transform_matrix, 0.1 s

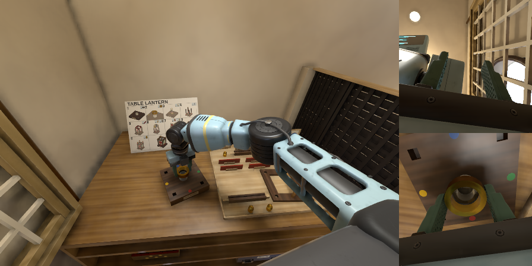R 561 -90 931, -1 -1 -100, 18 -98 1, 57. L 120 265 1047, 48 5 87, 4 100 -8, 52. Base. Camera 107 -26 1453, 78 -25 -57, -30 -95 0
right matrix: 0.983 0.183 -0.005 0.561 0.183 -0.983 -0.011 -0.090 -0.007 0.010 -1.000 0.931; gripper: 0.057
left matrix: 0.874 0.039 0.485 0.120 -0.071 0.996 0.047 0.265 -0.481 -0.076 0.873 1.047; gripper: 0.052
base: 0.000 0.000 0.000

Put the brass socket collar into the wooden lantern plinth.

right matrix: 0.983 0.183 -0.005 0.561 0.183 -0.983 -0.011 -0.090 -0.007 0.010 -1.000 0.925; gripper: 0.047
left matrix: 0.875 0.038 0.483 0.120 -0.070 0.996 0.048 0.264 -0.480 -0.076 0.874 1.047
